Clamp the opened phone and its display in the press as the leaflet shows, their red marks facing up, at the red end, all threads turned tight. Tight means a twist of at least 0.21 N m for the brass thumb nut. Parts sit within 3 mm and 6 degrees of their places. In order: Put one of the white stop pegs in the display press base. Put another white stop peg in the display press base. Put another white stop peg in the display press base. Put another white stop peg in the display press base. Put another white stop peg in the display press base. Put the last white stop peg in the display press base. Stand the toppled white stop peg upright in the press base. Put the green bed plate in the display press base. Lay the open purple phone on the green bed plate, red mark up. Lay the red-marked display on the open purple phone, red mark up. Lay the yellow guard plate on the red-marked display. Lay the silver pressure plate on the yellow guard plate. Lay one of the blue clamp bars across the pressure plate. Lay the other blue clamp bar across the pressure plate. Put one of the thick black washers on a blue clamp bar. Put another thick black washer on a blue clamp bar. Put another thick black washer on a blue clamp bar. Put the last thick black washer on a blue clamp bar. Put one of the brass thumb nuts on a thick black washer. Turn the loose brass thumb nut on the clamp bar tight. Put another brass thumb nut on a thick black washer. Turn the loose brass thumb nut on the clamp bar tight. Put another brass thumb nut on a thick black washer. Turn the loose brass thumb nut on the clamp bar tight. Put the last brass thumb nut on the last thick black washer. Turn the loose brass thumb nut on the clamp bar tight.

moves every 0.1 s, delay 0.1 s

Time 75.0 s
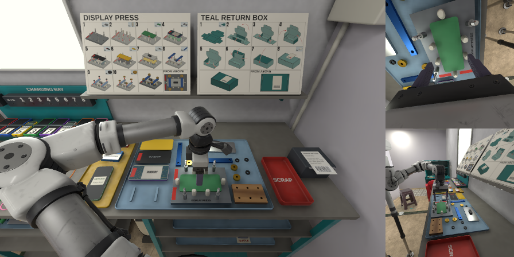C538 R502622339499600501501501400082e425559293 E500538

R450494513
R442499514
R439500515
R439500515
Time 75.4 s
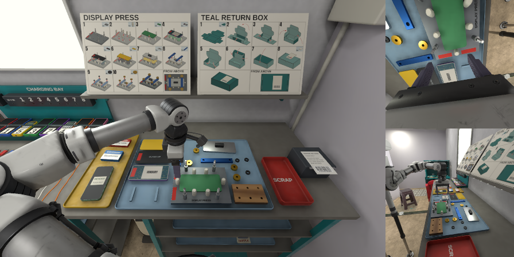C538 R481619343500600501501501400082e419561281 E500538

R440501514
R448505512
R458510510
R473519507
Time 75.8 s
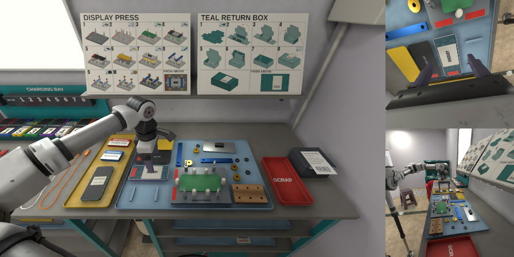C538 R458621349500600501501501400082e414565271 E500538

R485526504
R495524502
R499516501500500500500
R501508500
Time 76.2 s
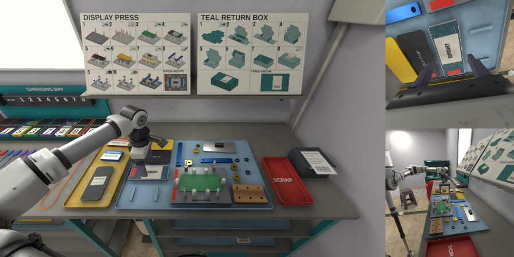C538 R452630350499600500501500400082e412570269 E500538

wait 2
R500500500
R500501500
R500506500
R500511500
